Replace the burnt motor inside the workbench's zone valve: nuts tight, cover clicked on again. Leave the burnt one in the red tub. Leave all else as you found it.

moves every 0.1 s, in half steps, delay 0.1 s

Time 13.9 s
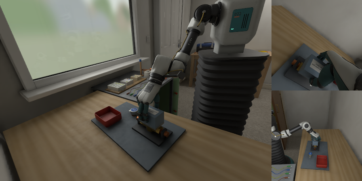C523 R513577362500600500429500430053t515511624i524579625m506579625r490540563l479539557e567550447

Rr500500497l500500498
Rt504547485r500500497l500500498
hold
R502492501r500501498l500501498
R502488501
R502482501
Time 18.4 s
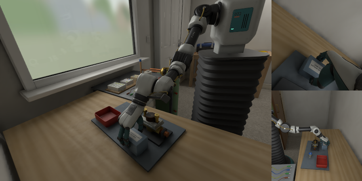C523 R494590343498600499429498430054t515510624i524579625m506579625r490542556l478541551e564535422

Rt500497500i500504500m500504500
Rt500492499i500511500m500510500r500499502l500499501
Rt500491499i500513500m500513500r500497503l500499504
Rt500496500i500507500m500507500r500499506l500499503
Rt500501501i500501500m501502500r500500504l501499505
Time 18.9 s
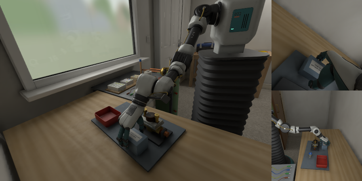C523 R494590343498600499429498430073t515501624i524590625m506589625r490540558l478541553e564535422

R502482501r500499503l501499504
R502458501t500503500r500500502l501499504
R502436501499504502500t500511500i500489500m500488500r500500504
R502428504500514500500t500511500i500488500
R504430505500526500500t500511500i500489500m500488500
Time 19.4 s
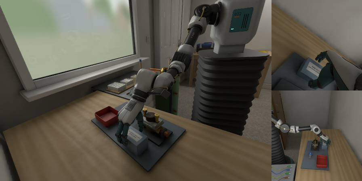C523 R494582343498600498427497431062t515508624i524585626m506585626r490540565l479539559e563535423

R507432504501536498500t500510500i500488500m500488500
R514442508501540498500t500510500i500488500m500488500
R518446516501540498500t500509500i500494500m500494500
R526456526500540500500t500499500
R533466534500540500500t501511498i499493499m500493498r500500499l500500499
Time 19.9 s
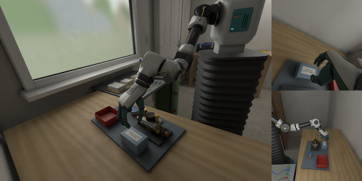C523 R496569344499600499411498454033t515522625i524569626m506569626r490540566l479539559e565535421

R540478539501542498500t500504500i500498500m500498500r500501500l500500501
R543486541501542498500t501515497i499493498m500493498r500500499l500500499
R543492541501540498500t500499500i500502500m500502500r500500501l500500501
R543498541501540498500t500497501m500502501
R540498539501538498500m500504501
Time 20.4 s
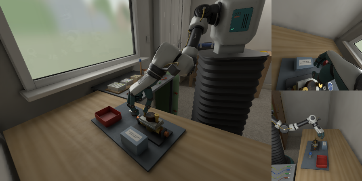C523 R506564355499600499400499491019t515531623i523565625m506565624r490540566l479539559e572541423

R539502536501536498500
R532502529501530498500
R522506521501522498500
R513504513503512499500
hold
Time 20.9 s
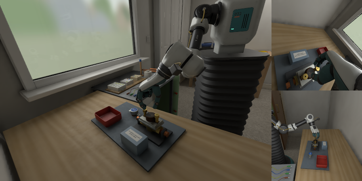C523 R513565361500600499401500516026t515526625i523567625m506567625r490540566l479539560e576543424

hold
hold
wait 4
R488500516500508500500
R475506529498516499500
R472520534498522499500
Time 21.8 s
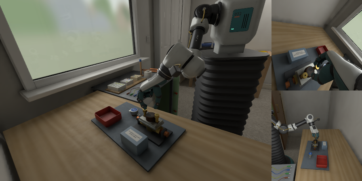C523 R513566363500600500402500519026t515526625i523567625m506568625r490540566l479539560e576543424

R480528525499520502500
R491528515500516500500
R499520506500510500500
R503510502500506500500
hold
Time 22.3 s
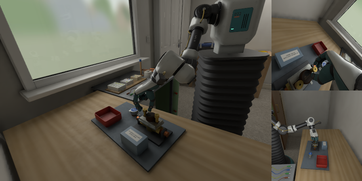C523 R508573368501600500406501534026t515526625i523567625m506568625r490540566l479539560e573543426

hold
Rt500507500i500496500m500495500
hold
Rt500507500i500496500m500495500
Rt500506500i500496500m500495500
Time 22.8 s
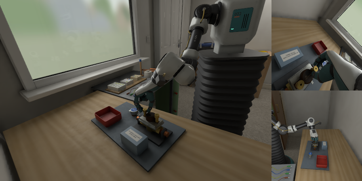C523 R508573368500600500406501535016t515532625i523563625m506563625r490540566l479539560e573543426

Rt500500499i500496500m500495500
Rt500500499i500496500m500498500
R502496501m500500499
Rt501510498i500498499m500496498r500500499l500500499
Rt501518495i499496498m499493497r500500497l501500497
Ri499495498
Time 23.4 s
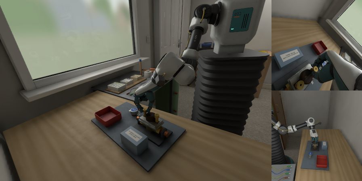C523 R508573368500600500406501535013t515533624i524560625m507560625r490540566l479539560e573543426

R502496501500492500500t501515495r500500497l501500497
R501496503500458500500i499494498r500500497l501500497
R501496503499420502500m500493497r500500497
R501496503499396502500t501516495i499493498m500492497r500500497l500500498
R501496503499390502500t501518494m500492497r500500497l500500498
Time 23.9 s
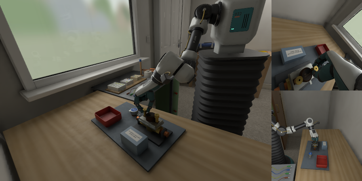C523 R508573368501600500400501510010t515535624i523560625m506560625r490540561l480539555e572547432

R501496503500390500500t501520493i499492497m500491496l500500498
R502496501500390500500r500501498l500501498
R500496500498390499500
R500496500498390499500i498492497r499501498
R502496501497394501500
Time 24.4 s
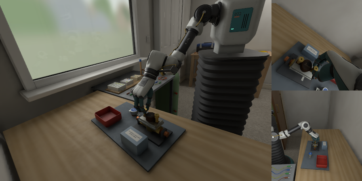C523 R508573368500600501441501419009t516535624i524559625m506559625r491541558l479540552e554544459

R502496501497398501500r499501499l500501499
R501496498498400499500
R501496498498402499500
R501496498498402499500r500502499l500501500
R501496498500400500500
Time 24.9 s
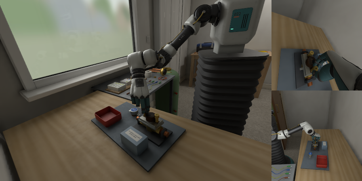C523 R507573368500600500514501401009t516535624i524560625m506559625r490541556l478541551e544535458

R503496499498414499500t500512496i499494498m500495498r500501500
R504494498498448499500t500502500i500499500m500499500r500499500l500499500
R503496499500496500500t500498500i500502500m500502500
R503496502500548500500t499497500i500504500m500504500r500499500
R505496503500582500500t499497499i500504500m500505500
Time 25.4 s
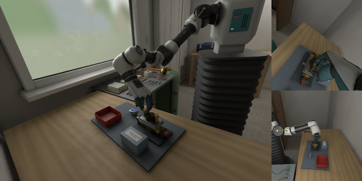C523 R507573368500600500562500422012t517533625i524561625m506560625r490542556l478541551e543529444

R505496503498596499500m500503500
R504496500498598499500t500497500r500500502l501500501
R506496499498598499500i500499500r500500504l501498503
R507498497500600500500t499499500i500499500m500501500r500499503l501499505
R506498499500604500500i499500500r500499506
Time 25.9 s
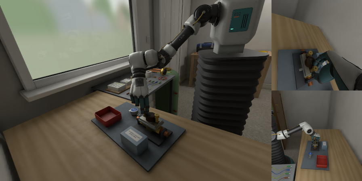C523 R507573368500600500490500400020t516529624i524564625m506564625r490541558l478540552e546537461

R503498499500608500500i500501500l500500502
R503498499501614498500r500500504l500500502
R503498499501618498500r500500502
R503498499503618499500r500500502l500500502
R503498499503618499500
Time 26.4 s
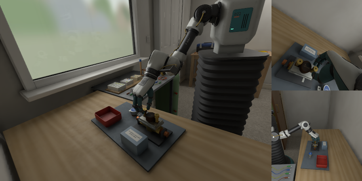C523 R507573368501600499414500448021t515529624i524565625m506565625r490540565l478539557e563549450

R504498498503618499500l501500502
R506498499503618499500
R504498500503614499500
R504496500503610499500
R503494502503598499500t500504500i500496500m501496500
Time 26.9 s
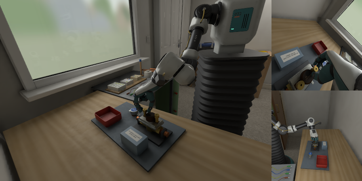C523 R508573368500600498410501544021t515529624i524565625m506565625r490540566l479539560e573542424

R503494502503562499500
R503496502501526498500t500504500i500496500m500496500
R503496502500506500500t500504500i500496500m499500500
Rt500499500i500496500m500501500
Ri500495500
